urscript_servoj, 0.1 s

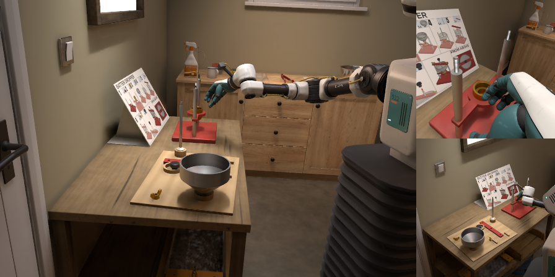R joints 8 70 98 21 -74 110, 495 -647 192, 52 -11 -85, 3 -99 14, 53, tips 15 14 125, 21 82 126, 4 82 126, -13 79 122, -27 77 109. Torso joints 260. Base. Camera 838 821 595, -21 -91 -36, -98 21 5
servoj([0.1466, 1.2203, 1.7135, 0.3580, -1.2863, 1.9195])
rq_move(115)
set_thumb([0.015, 0.014, 0.125])
set_index([0.021, 0.082, 0.126])
set_middle([0.004, 0.082, 0.126])
set_ring([-0.013, 0.079, 0.122])
set_little([-0.027, 0.077, 0.109])
set_torso([0.260])
set_base([0.000, 0.000, 0.0000])

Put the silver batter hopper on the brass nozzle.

servoj([0.2345, 1.0700, 1.8828, 0.2241, -1.4963, 1.7116])
rq_move(132)
set_thumb([0.015, 0.015, 0.125])
set_index([0.021, 0.080, 0.126])
set_middle([0.004, 0.081, 0.126])
set_ring([-0.013, 0.077, 0.121])
set_little([-0.027, 0.078, 0.109])
set_base([0.000, 0.000, -0.0003])
